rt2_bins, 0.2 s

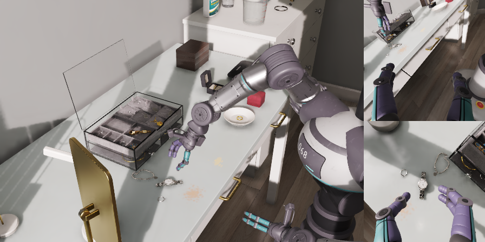R 416 -169 84, 48 -5 -88, 7 -99 10, 41, tips 0 -27 96, 8 26 96, -8 26 96. L 260 80 62, 10 -89 -45, -89 11 -44, 83, tips 0 50 96, 8 -49 97, -8 -49 97. Camera 608 676 809, -20 -80 -56, -97 25 -1

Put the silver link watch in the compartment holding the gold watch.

0 128 128 122 128 128 128 127 128 128 128 128 128 128 128 128 128 128 128 122 128 128 128 0 128 128 128 128 128 128 128 128 128
